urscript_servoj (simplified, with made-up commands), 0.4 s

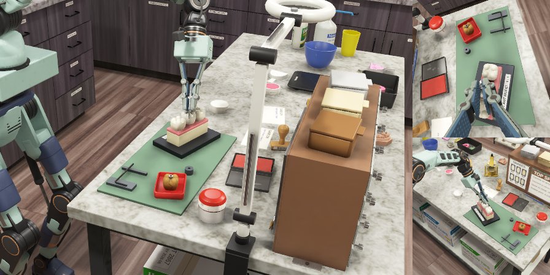R joints -11 44 6 75 -42 64 -62, 660 13 126, 19 -51 -84, -98 -17 -12, 7. Torso joints 395. Base. Camera 1164 -1109 701, -33 81 -48, 92 40 5
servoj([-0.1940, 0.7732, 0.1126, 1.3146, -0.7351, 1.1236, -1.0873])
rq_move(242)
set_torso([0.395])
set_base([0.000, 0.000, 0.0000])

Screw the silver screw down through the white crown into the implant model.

servoj([-0.1659, 0.7737, 0.1526, 1.3132, -0.7526, 1.1281, -1.2883])
rq_move(255)
